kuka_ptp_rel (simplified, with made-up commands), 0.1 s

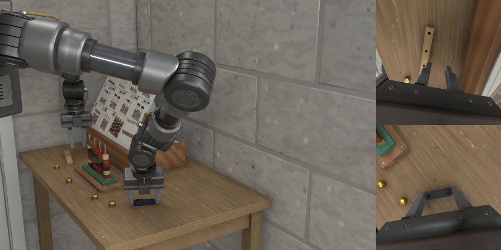R joints 69 63 -122 117 -14 -28 -101, 411 -318 17, 36 30 -88, 64 -77 0, 64. L joints 82 9 -112 59 -65 5 15, 607 149 55, 0 0 -100, 79 -61 0, 34. Torso joints 775. Camera -582 -1118 589, 81 53 -26, 54 -84 -1

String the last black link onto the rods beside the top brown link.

R: PTP_REL {A1 0.85, A2 0.37, A3 0.28, A4 1.19, A5 -1.23, A6 -0.64, A7 1.06}
R: GRIP(52.6)
L: PTP_REL {A1 0.01, A2 0.05, A3 0.02, A4 0.08, A5 0.01, A6 -0.03, A7 0.02}
